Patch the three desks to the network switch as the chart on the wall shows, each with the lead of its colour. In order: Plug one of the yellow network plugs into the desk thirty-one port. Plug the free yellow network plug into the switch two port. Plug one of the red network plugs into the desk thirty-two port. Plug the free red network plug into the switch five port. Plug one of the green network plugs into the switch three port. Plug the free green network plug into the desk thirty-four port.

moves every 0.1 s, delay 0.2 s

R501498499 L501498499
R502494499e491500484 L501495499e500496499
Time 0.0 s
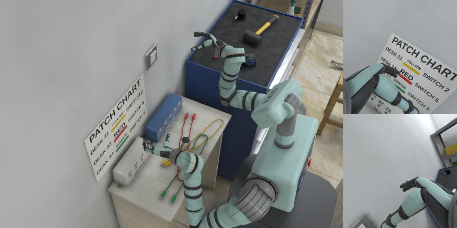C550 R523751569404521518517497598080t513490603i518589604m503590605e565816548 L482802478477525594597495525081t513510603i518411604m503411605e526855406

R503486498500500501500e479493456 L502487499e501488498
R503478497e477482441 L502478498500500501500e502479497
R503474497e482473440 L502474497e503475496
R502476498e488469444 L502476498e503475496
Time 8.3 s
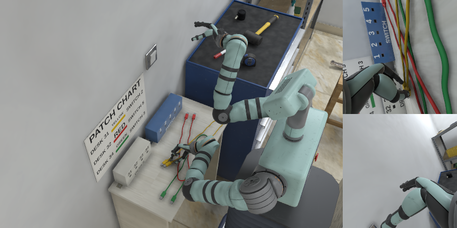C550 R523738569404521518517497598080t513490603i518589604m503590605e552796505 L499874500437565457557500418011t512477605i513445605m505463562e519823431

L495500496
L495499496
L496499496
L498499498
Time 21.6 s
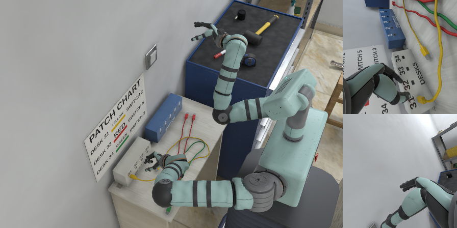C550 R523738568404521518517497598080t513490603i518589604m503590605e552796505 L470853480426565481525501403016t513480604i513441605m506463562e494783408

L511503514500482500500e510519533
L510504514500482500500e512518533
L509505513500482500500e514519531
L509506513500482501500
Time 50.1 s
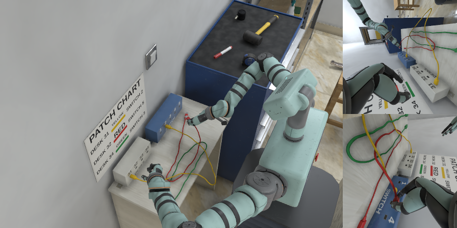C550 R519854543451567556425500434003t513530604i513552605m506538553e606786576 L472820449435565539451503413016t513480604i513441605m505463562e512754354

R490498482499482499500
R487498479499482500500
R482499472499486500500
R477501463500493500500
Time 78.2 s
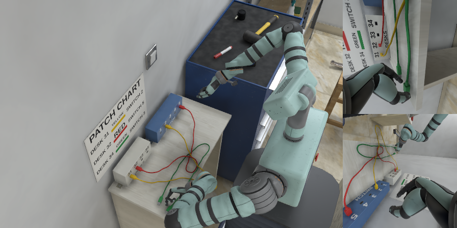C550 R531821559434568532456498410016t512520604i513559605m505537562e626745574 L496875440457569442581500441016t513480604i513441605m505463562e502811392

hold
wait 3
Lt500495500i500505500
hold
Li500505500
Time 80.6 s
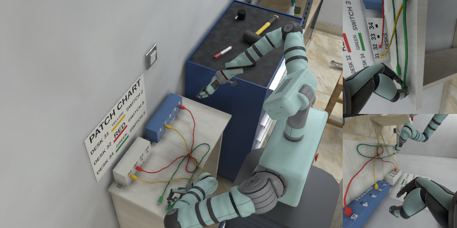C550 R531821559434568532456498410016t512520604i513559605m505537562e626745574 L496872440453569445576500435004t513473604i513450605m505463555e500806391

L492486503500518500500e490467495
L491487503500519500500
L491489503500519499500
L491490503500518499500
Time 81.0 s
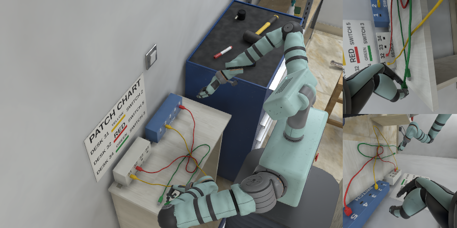C550 R531821559434568532456498410016t512520604i513559605m505537562e626744574 L493865441440569460556500417004t513473604i513450605m505463553e496791388

L490490504500518499500
L489490504500518499500e499470493
L489491504501518499500e500471493
L489491504501518499500e502475488
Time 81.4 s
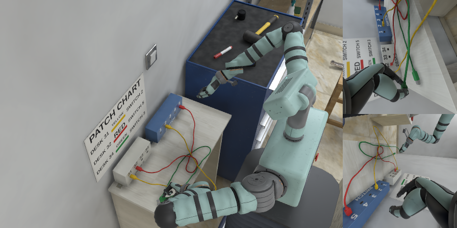C550 R531821559434568532456498410016t512520604i513559605m505537562e626745574 L488861444432570478530499405004t513473604i513450605m505463553e495778384

L489491504500518499500e505483483
L489491505500519499500e506486482
L490491507501519499500e506489483
L492492508501518499500e505492488
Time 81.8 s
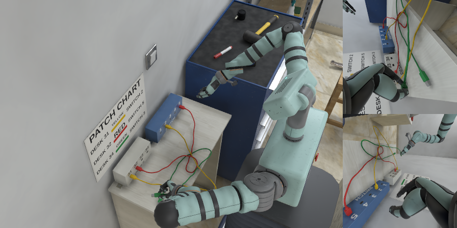C550 R531821559434568532456498410016t512520604i513559605m505537562e626744574 L483858447429570498502499400004t513472604i513450605m505463553e496770378

L493492510501518499500
L495493513501519499500
L497494515500518499500
L502495521500516500500
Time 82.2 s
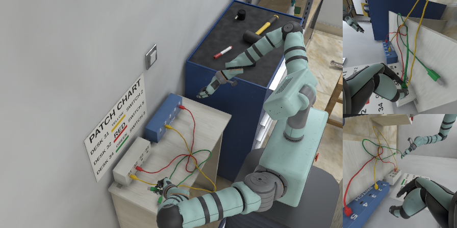C550 R531821559434568532456498410016t512520604i513559605m505537562e626745574 L480855452432571519473500404004t513472604i513450605m505463553e498767374

L509496531500514500500t502489497m500499499
L514497540500509499500
L519497546e489499548
L521498548e491496555
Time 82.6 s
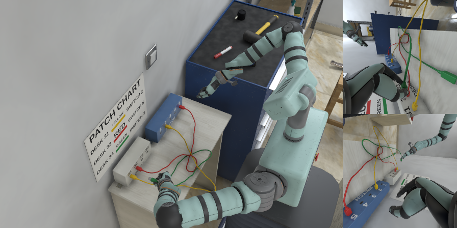C550 R531821559434568532456499410016t512520604i513559605m505537562e626745574 L482853464438571534452500412004t513473604i513450605m505462553e495768382

L521498548e495497554
L521498548e500500554
L521498548e504501553
L522498547e508502552
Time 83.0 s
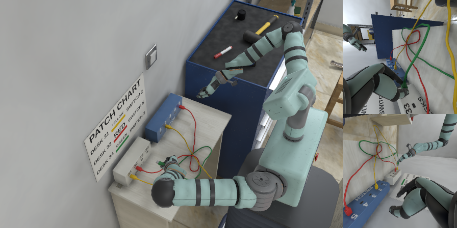C550 R531821559434568532456498410016t512520604i513559605m505537562e627745574 L490853486439572534451500413004t513473604i513450605m505462552e493766406

L522499547e511503550
L520498548e515503548
L520498548e518504546
L521498547e521504544
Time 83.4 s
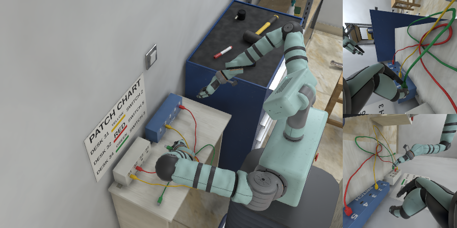C550 R531821559434568532456498410016t512520604i513559605m505537562e627745574 L499854508439572534451500413004t513473604i513450605m505462552e498767428

L521498546e525505544
L520499547e528506541
L519501547e531511539
L513508541e529519532
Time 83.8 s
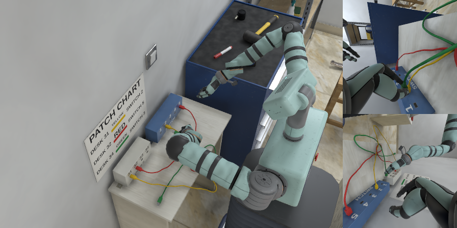C550 R531821559434568532456498410016t512520604i513559605m505537562e627745574 L508854530439572534451500413004t513473604i513450605m505462552e510769448

L504519531e524530523
L495523521e517535513
L488519513e511531506
L485512507e508523502
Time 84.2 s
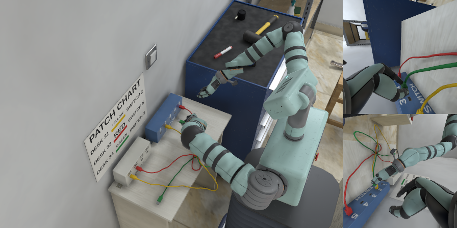C550 R532821559434568532456498410016t512520604i513559605m505537562e626745574 L513860547439572534451500413004t513473604i513450605m505462552e521779459

L487504504e504516501
L492500502
L497499501
hold
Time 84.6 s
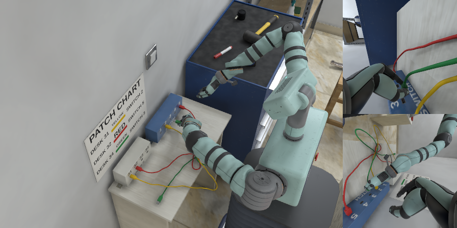C550 R531821559434568532456498410016t512520604i513559605m505537562e627745574 L507865551439572534451500413004t513473604i513450605m505462552e523786459

hold
hold
hold
hold
L500498498
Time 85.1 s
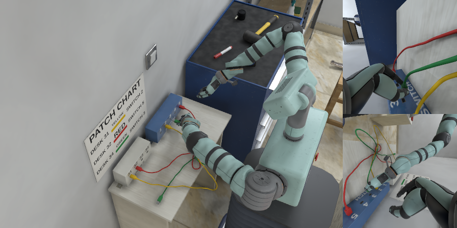C550 R531821559434568532456498410016t512520604i513559605m505537562e627745574 L506865552439572534451500413004t513473604i513450605m505462552e523786460

hold
L500498498
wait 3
L498498499503498501500e497511495
L496498500506496502500
L496498500504497502500
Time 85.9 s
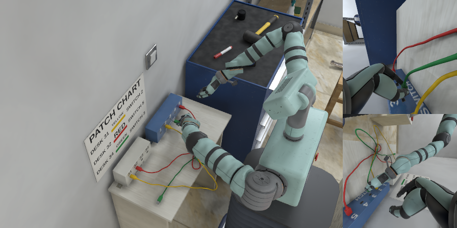C550 R531821559434568532456498410016t512520604i513559605m505537562e627745574 L506865552438570535453502412004t513473604i513450605m505462552e522788458

L496498500
L497498501
L498498501
L498498500
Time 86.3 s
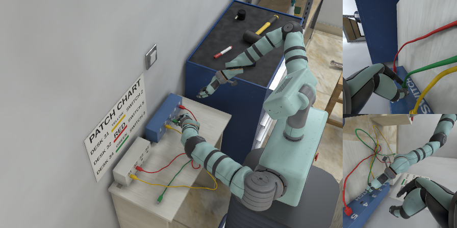C550 R531821559434568532456498410016t512520604i513559605m505537562e627745574 L504865553436568535454503411004t513473604i513450605m505462552e522791457

L497498500
L496497500
L496498500
Le501507499
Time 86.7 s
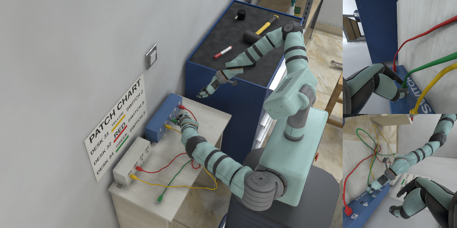C550 R532821559434568532456498410016t512520604i513559605m505537562e627745574 L503865553436569536454503411004t514473604i514450605m505462552e522791458

L497498500
hold
hold
hold
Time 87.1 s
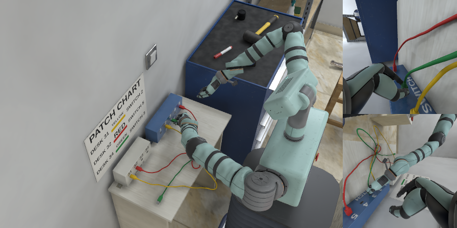C550 R532821559434568532456498410016t512520604i513559605m505537562e626745574 L503865553436569536454503411004t514473604i514451605m505462552e522792457

L497499499t501479492i503518493m500501501e501506498
L496499500t503469484i506529485e501507498
Lt503466481i505531481e502506500
L496499500i504532480
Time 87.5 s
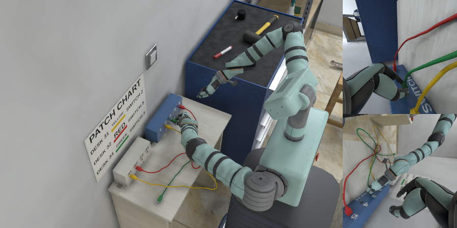C550 R532821559434568532456498410016t512520604i513559605m505537562e626745574 L502865554436569536454503411003t514472604i516451605m505463553e522794457

L494498500
L493498500m500499500
L492498500
L491499501
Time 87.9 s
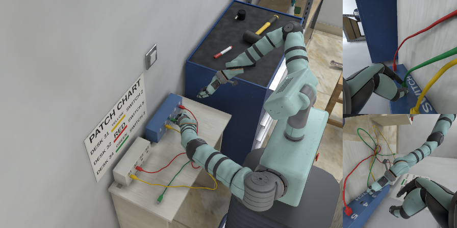C550 R532820559434568532456498410016t512520604i513559605m505537562e626745574 L502865554437569536454503411002t515471604i514451605m505463553e523795457

L490499501e504507501
L490499501
hold
hold
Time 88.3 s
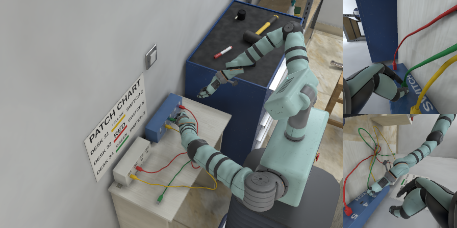C550 R532820559434568532456498410016t512520604i513559605m505537562e626745574 L500865555437569536454504411002t515471604i514451605m505462553e523796457

L492499500
hold
hold
L496499498
L499499497
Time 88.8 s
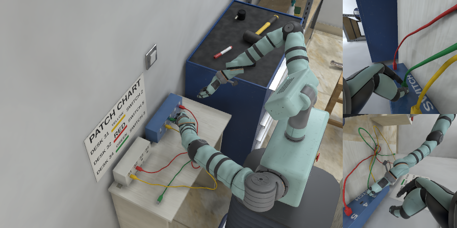C550 R532820559434568532456498410016t512520604i513559605m505537562e626745574 L500865555437569536454504412003t515471604i514451605m505462553e524796457

L502499497e497504496
L504498497e497505496
L504498497
hold
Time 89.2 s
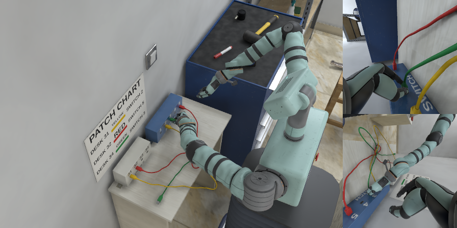C550 R531821559434568532456498410016t512520604i513559605m505537562e626745574 L501865554436569535454503411003t513471604i514451605m505462553e522797455

L503497498
hold
L501498498
hold
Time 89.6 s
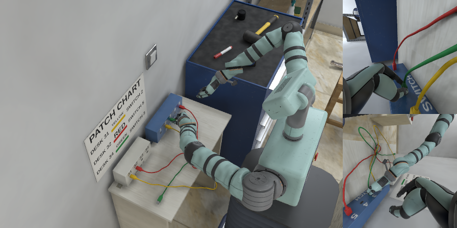C550 R531821559434568532456498410016t512520604i513559605m505537562e627745574 L501865554436568535454503411003t513471604i514451605m505462553e521797455

hold
Lt506467482
L501498498
hold
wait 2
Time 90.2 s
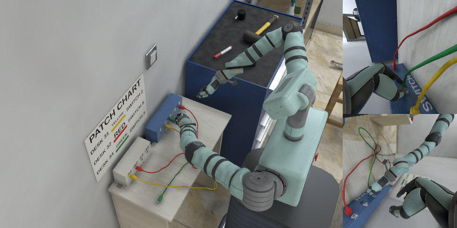C550 R531821559434568532456498410016t512520604i513559605m505537562e627745574 L501865554436568536454503411003t513471604i514451605m505462553e522797455

Lt506468483i506531481
Lt503484494i503517493
L503497498t500501500i500500501
Li499499500
Lt499501499i497499499
Lt500501499i499498499
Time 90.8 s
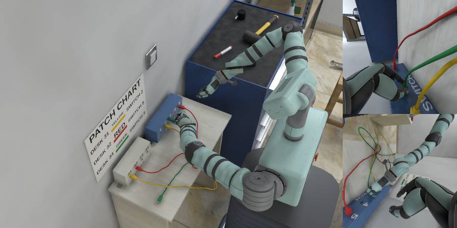C550 R531821559434568532456498410016t512520604i513559605m505537562e627745574 L501865554436568535454503411006t513474604i516449606m505462553e522797455

Lt500502500i499497500
Lt500506500i499493500m500500502
Lt500506501m500502504
Lt500504501m500503505
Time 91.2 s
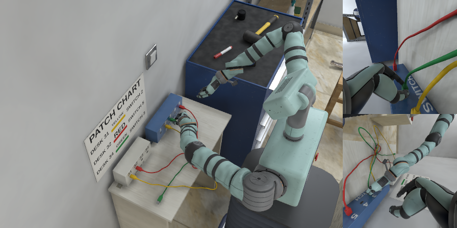C550 R531821559434568532456498410016t512520604i513559605m505537562e627745574 L502865554436568536454503411011t513477604i514446605m505462554e521797455

Lt500501500m500501506
Lm500500505
Lt500499500m500500502
L503492496m500500502
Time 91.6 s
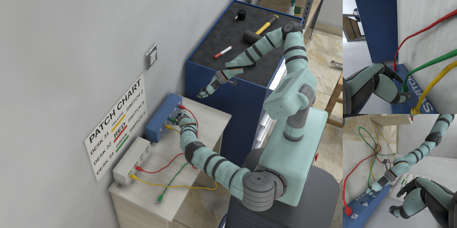C550 R531821559434568532456498410016t512520604i513559605m505537562e627745574 L502865554436568536454503411015t513480604i513442605m505464560e521797455

L507484494500499500500m500499501
L508477488500495500500
L508473479500489500500
L505477471500485500500
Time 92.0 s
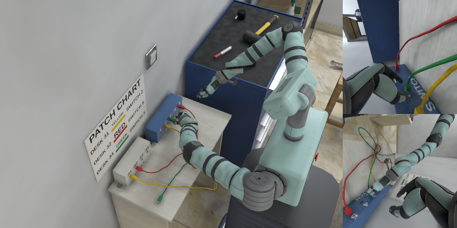C550 R531821559434568532456498410016t512520604i513559605m505537562e627745574 L503860553436568534456503410015t513480604i513441605m505464562e517792452

L499487464500483500500e483496482
L495494460500482500500e486501481
L493498460499481500500
L492499460499481500500
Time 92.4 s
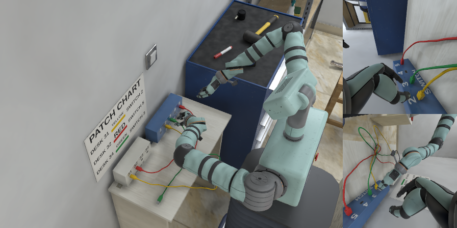C550 R531821559434568532456498410016t512520604i513559605m505537562e626745574 L504853539430568519477504403015t513480604i513441605m505463562e508790443

L492500460499482500500
L492500460499481500500e493509484
L492500460499481500500e494509485
L492499460499481501500e495511484
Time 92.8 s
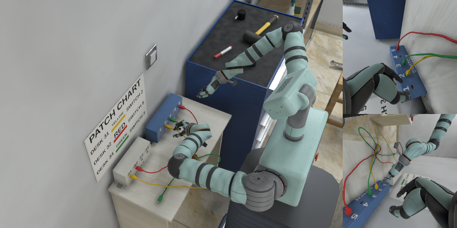C550 R531821559434568532456498410016t512520604i513559605m505537562e626745574 L500853521428569499504503400015t513480604i513441605m505463562e504793435

L491499460499481501500e497512483
L491500460499481500500e497513482
L492500460499481500500e498514482
L491500460499481501500e499515481
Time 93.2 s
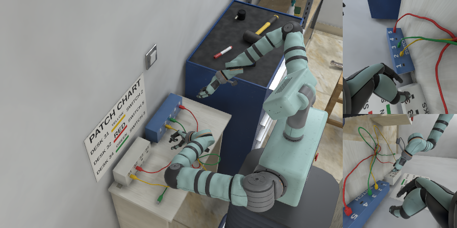C550 R531821559434568532456498410016t512520604i513559605m505537562e626744574 L496852503431569478532502405015t513480604i513441605m505463562e502798426

L491499460499481501500e500514480
L491500460499481500500e501515480
L491500459499481500500e501516479
L491501459499481501500
